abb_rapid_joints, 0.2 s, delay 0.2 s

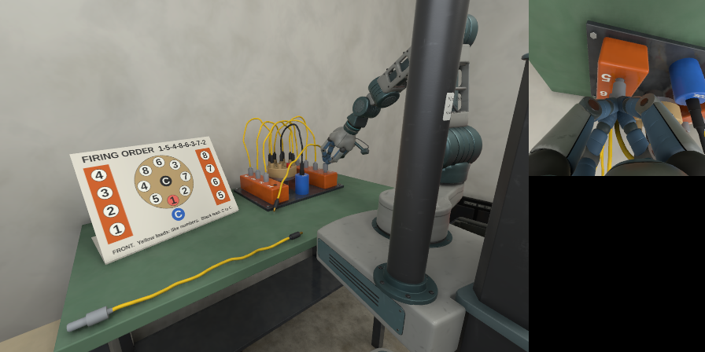R joints 71 -66 1 129 -13 13 -68, 546 -127 135, 59 16 -79, 24 90 36, 0, tips 0 -6 159, 9 0 159, 0 11 157, -11 0 157. Torso joints 577. Base. Camera -284 475 355, 90 -33 -27, -36 -93 -5
MoveAbsJ [71.5,-65.6,1.4,129.4,-13.2,13.3,-67.6], vmax, fine, tool0;
g_MoveTo 0.0;
Set_thumb [0.0,-5.9,159.2];
Set_index [9.2,0.0,158.8];
Set_middle [0.0,11.5,157.5];
Set_ring [-10.9,0.0,157.5];
Set_torso [577.4];
Set_base [0.0,0.0,0.0];

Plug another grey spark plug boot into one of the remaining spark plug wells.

MoveAbsJ [70.9,-65.1,4.9,130.6,-12.8,9.4,-68.4], vmax, fine, tool0;
Set_thumb [0.0,31.5,128.7];
Set_index [-40.3,0.0,110.1];
Set_middle [0.0,-34.8,113.3];
Set_ring [36.0,0.0,112.6];
Set_torso [576.4];
